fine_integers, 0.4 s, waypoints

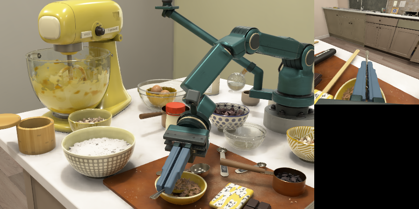R 552 -122 824, 95 10 -30, 10 -100 -1, 3. Camera 1026 115 1141, -84 -45 -31, -47 88 0
55236,-12187,82356,-24794,-1189,-18203,300

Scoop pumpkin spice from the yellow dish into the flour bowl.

55472,-12365,80891,-27100,-1234,-14835,3
